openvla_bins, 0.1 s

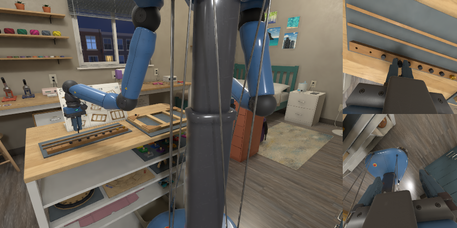R 305 25 1059, 1 95 31, 99 -4 10, 94. L -513 77 985, 0 95 30, 66 -23 72, 13. Base. Camera 472, -1 -95 -31

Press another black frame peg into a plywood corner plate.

128 128 128 128 128 128 254 141 122 146 128 128 128 0 128 128 128
